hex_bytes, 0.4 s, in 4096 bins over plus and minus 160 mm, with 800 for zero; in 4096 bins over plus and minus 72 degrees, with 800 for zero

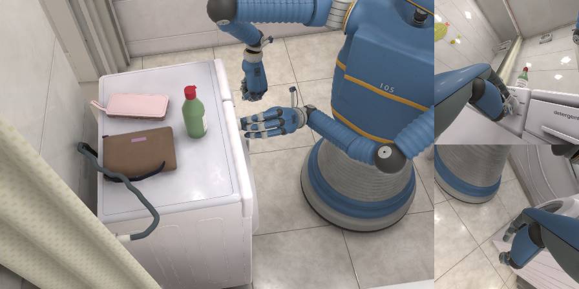R 40 1630 1421, -41 88 23, 36 38 -85, 20, tips 26 43 198, 37 107 200, 3 70 119, -19 64 107. L 27 1338 1016, -99 1 -16, -10 75 66, 19, tips 28 -53 197, 36 -100 200, 7 -96 198, -22 -95 194. Camera 2214, -5 82 56, 100 7 0

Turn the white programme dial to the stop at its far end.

8007FF800800800800DF280080080080080080080080080080080080080A8027FC8067FCC59FB08117E37E07F580C7F5800800800800800800
